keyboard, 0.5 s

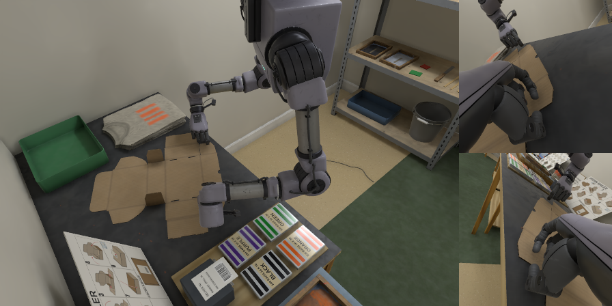R -166 968 1048, 3 98 -19, 15 -20 -97, 9, tips 15 29 109, 22 63 109, 5 43 74, -11 41 66, -27 37 59. L -108 968 683, -3 98 19, 16 19 -97, 9, tips 15 -29 109, 22 -64 110, 5 -43 74, -11 -40 66, -27 -37 60. Base. Camera 978, -4 70 71, 100 6 0

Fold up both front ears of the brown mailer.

R> d1 f8 s12 L> a1 f9 w12
